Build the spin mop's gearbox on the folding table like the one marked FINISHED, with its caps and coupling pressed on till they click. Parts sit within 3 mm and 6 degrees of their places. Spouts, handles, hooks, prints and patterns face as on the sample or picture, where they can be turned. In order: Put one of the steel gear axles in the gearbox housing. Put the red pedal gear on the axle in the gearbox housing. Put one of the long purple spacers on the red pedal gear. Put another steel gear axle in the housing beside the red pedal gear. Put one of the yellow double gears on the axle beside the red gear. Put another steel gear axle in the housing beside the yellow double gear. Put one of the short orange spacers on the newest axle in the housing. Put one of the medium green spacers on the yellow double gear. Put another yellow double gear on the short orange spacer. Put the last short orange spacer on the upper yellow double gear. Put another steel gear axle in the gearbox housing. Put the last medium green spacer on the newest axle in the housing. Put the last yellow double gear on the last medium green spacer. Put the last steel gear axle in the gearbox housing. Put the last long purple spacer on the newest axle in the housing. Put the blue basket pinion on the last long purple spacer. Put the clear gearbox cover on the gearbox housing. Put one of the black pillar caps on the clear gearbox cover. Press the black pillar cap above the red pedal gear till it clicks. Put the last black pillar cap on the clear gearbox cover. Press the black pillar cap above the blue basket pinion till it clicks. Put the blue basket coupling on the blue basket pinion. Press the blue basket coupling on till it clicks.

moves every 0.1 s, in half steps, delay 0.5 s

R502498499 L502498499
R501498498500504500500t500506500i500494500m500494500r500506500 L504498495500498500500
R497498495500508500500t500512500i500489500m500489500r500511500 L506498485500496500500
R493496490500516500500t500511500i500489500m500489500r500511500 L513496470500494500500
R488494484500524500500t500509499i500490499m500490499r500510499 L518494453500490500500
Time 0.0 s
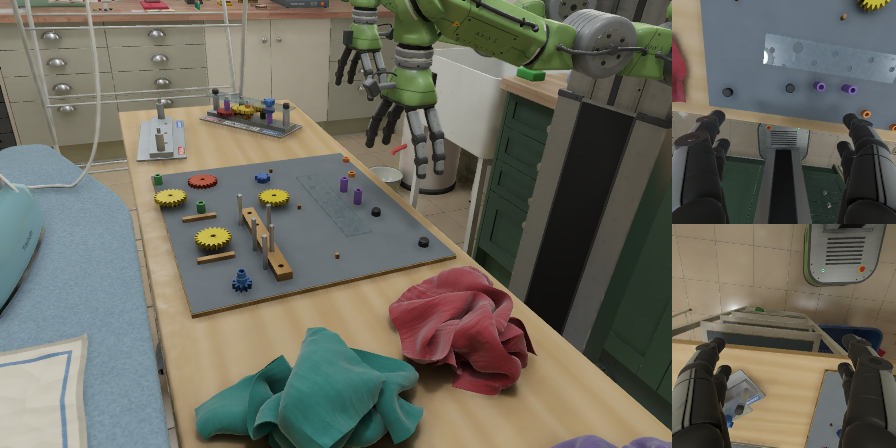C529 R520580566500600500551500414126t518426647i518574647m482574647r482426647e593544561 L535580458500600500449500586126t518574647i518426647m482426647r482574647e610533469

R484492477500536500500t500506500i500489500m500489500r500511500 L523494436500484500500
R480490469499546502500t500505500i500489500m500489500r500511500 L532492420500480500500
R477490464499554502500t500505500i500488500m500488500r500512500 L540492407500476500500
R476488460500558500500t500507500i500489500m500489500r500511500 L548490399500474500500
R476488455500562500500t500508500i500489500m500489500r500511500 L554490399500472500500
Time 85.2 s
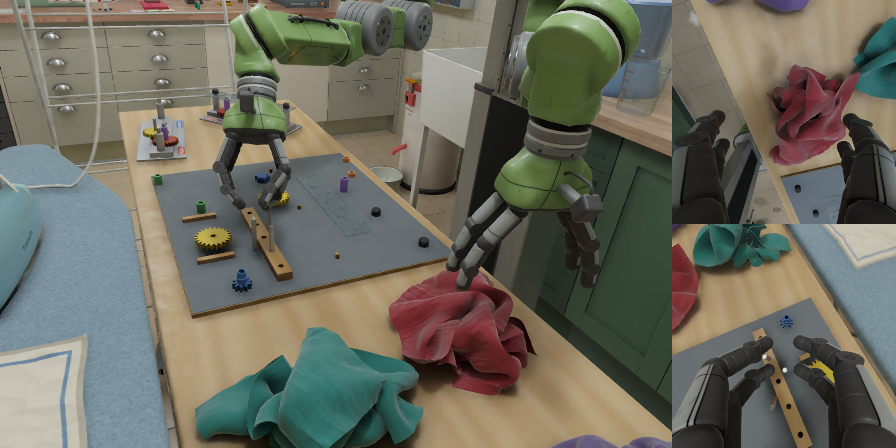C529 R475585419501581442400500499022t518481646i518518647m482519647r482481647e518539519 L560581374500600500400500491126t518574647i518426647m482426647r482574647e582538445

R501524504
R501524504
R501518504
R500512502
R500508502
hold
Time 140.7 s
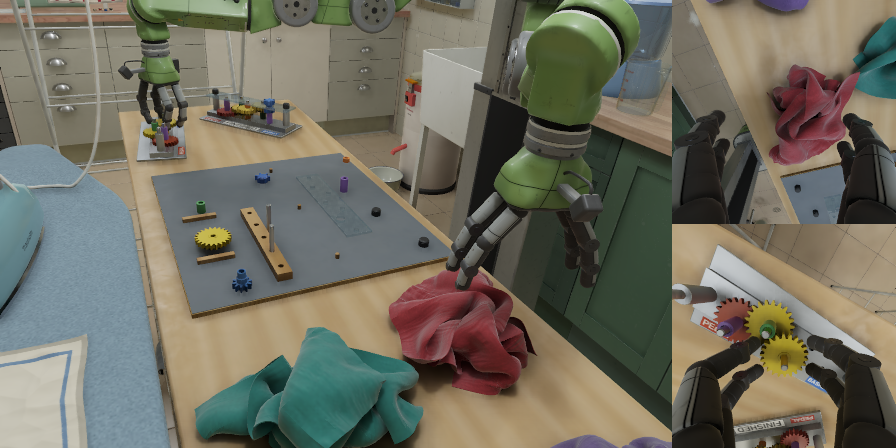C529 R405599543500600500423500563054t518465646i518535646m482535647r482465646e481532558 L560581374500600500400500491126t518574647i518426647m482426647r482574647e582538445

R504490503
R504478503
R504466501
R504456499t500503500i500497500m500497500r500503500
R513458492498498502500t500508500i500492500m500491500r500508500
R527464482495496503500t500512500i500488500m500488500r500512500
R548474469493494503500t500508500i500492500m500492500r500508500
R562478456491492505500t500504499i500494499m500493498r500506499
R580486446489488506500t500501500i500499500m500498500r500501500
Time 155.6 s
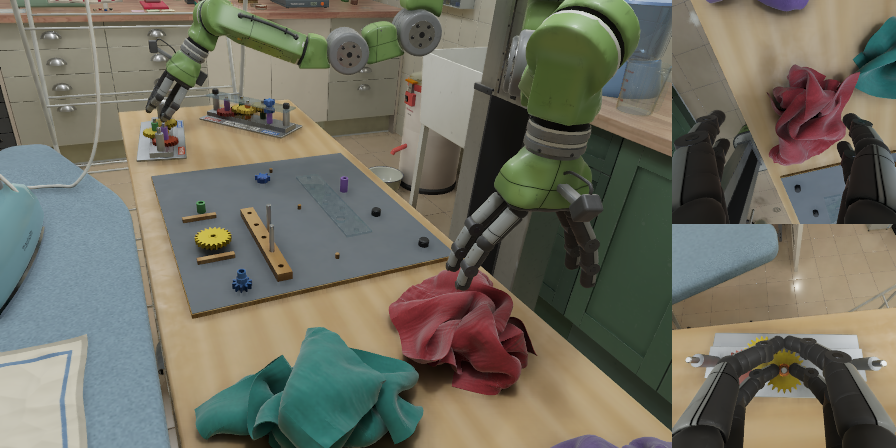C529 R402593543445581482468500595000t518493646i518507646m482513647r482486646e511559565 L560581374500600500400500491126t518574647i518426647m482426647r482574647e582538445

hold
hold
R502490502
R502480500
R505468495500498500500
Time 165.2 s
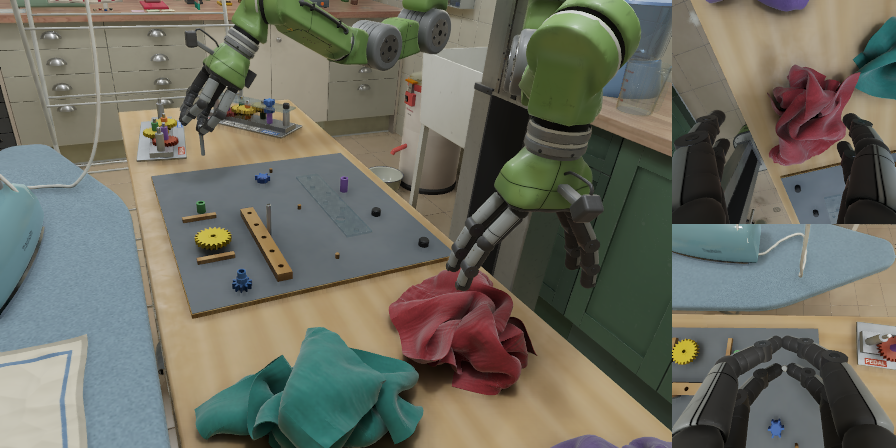C529 R437576483447581477461501592000t518492647i518505646m482510647r482490647e525551546 L560581374500600500400500491126t518574647i518426647m482426647r482574647e582537445

R441492596500530500500
R443492596502530500500
R443492596502528500500
R443494596500528502500t500502498i500497498
R444498594500528502500
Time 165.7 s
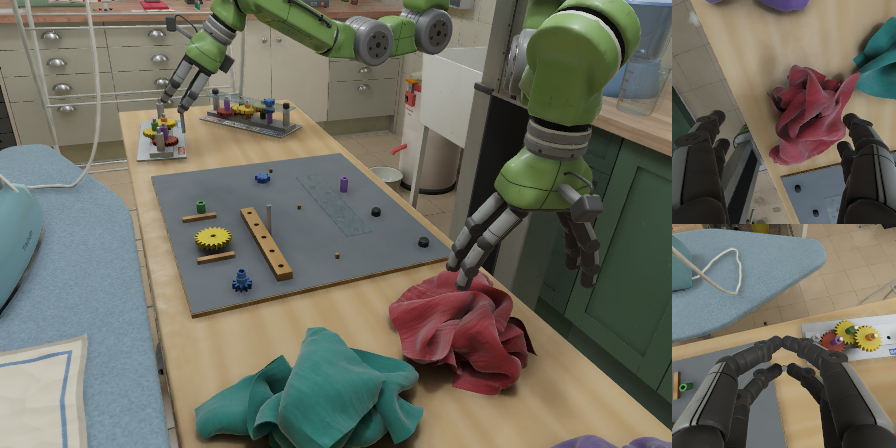C529 R420574510443582493488500599000t518492647i518505646m482510647r482490647e520550551 L560581374500600500400500491126t518574647i518426647m482426647r482574647e582537445

R447500586500526500500
R452504579502524500500t500502499
R460508570502520502500
R468512560500516502500
R476518545500512500500
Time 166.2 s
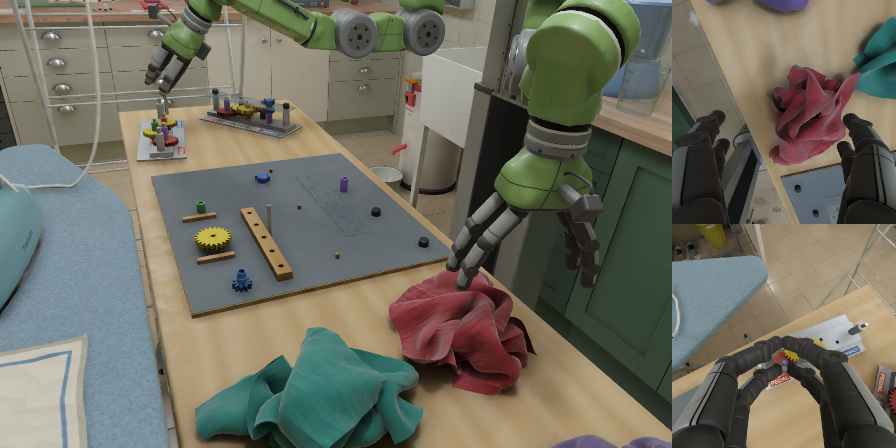C529 R406573532442581506511500599000t518492646i518505646m482510647r482490647e511546555 L560581374500600500400500491126t518574647i518426647m482426647r482574647e582537445

R485526530500510500500
R493538515
R499544506
R502544502
R502538502
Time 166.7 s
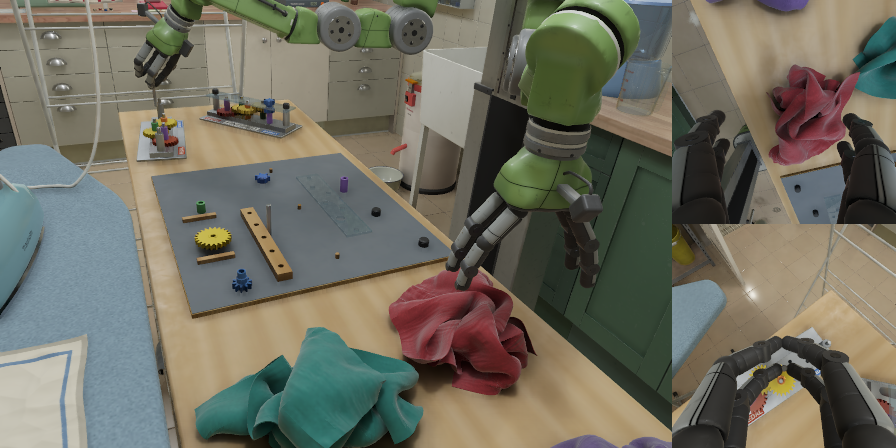C529 R396577550445582516528500596000t518492646i518505646m482510647r482490647e503544558 L560581374500600500400500491126t518574647i518426647m482426647r482574647e582537445

R502526500
R502514500
R504506503
R504502503
hold
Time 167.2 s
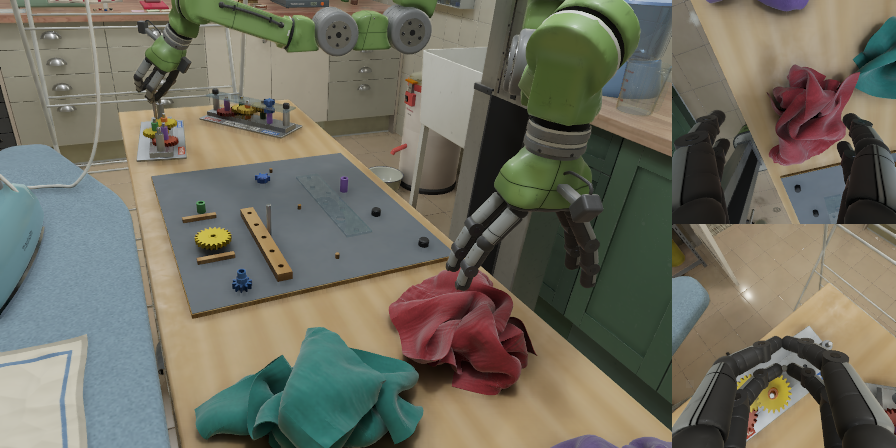C529 R395587551445582517530500595000t518492646i518505646m482510647r482490647e503548559 L560581374500600500400500491126t518574647i518426647m482426647r482574647e582537445

hold
hold
hold
R502500500
hold
hold
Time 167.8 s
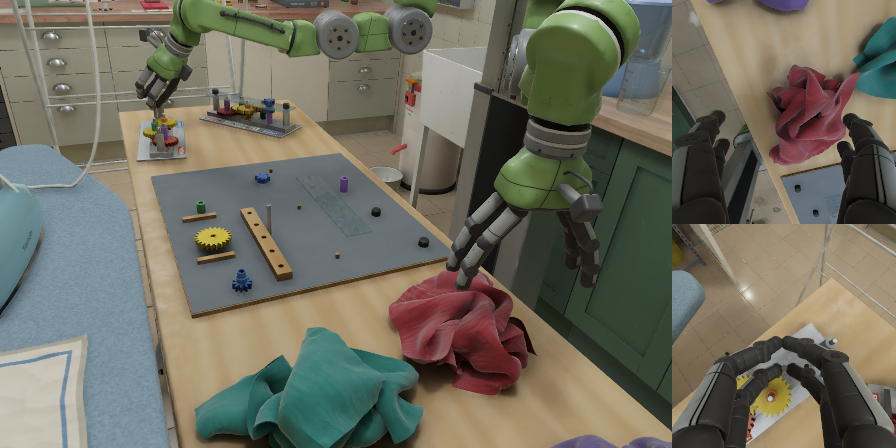C529 R395589551445581517530500596000t518492646i518505646m482510647r482490647e504549559 L560581374500600500400500491126t518574647i518426647m482426647r482574647e582537445

hold
R502500502i500496499
R500502502
R500504502
R502504502
R502506502
R502506500
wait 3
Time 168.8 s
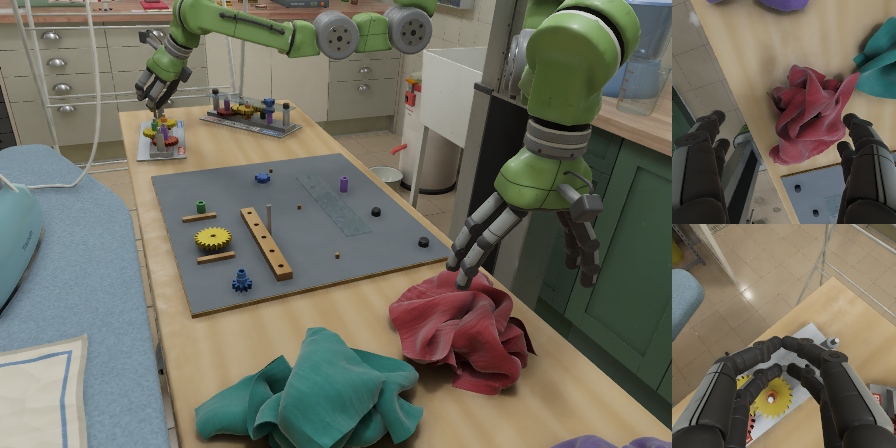C529 R395590551445582517530500596000t518491646i518504646m482510647r482490647e504549559 L560581374500600500400500491126t518574647i518426647m482426647r482574647e582537445

R502504502
R502508502
R502510502
R502506502i500497498
R502504502t500499500i500501499m500496498r500504498
Rt500494501i500509501m500503499r500497499
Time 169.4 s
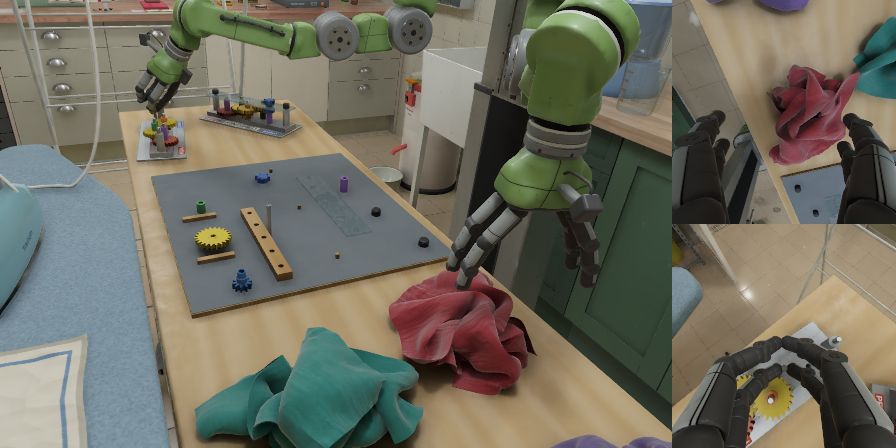C529 R395591551445581517530500596000t518491646i518504646m482510647r482490647e504550559 L560581374500600500400500491126t518574647i518426647m482426647r482574647e582537445

Rt500491501i500513501m500507499r500493499
Ri500512501m500507500r500493500
Ri500507500
hold
Ri500501500m500501500r500499500
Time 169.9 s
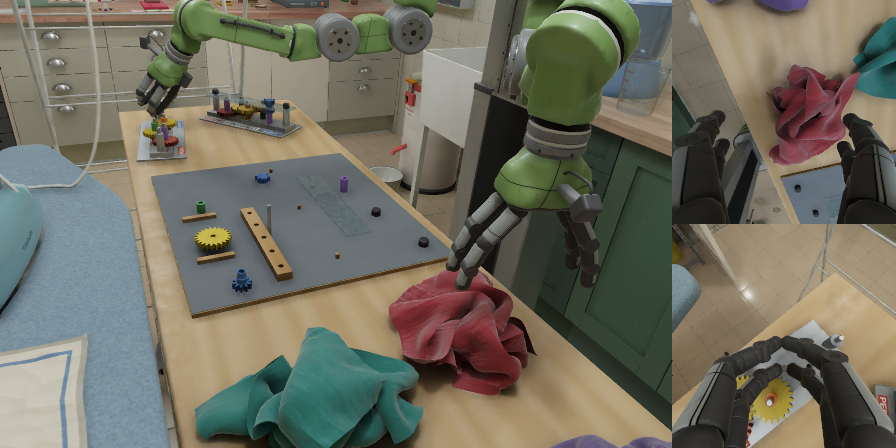C529 R395593551445581517530500596000t518490646i518505646m482510647r482490647e504550559 L560581374500600500400500491126t518574647i518426647m482426647r482574647e582537445

Ri500499500
Ri500499500
hold
hold
R502490502
